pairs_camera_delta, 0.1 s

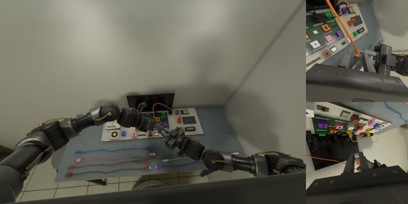R 49 162 714, -67 -27 69, -69 57 -45, 16. L 27 137 701, 70 32 64, 63 16 -76, 34. Base. Head -5 52. Camera 826, 0 -62 -79

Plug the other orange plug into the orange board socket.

R: position x=+0 y=+0 z=+0 rotation rx=+0.0 ry=+0.0 rz=-0.1 grip=-16 | L: position x=+3 y=+2 z=+3 rotation rx=+0.1 ry=-0.1 rz=+0.0
